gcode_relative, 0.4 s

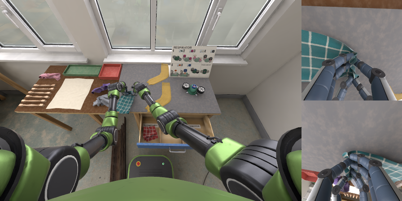R 703 161 794, 16 37 -91, -98 -7 -20, 0, tips 0 -8 145, 12 4 146, -12 4 147. L 707 231 792, 19 -10 -98, 97 -14 20, 0, tips 0 8 146, 12 -3 146, -12 -3 147. Base. Head 0 57. Camera 105 2 1601, 54 0 -84, 0 -100 0

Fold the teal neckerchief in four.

T1 G91 G1 X2.5 Y0.0 Z-0.9
T2 G91 G1 X2.9 Y-0.1 Z-1.5
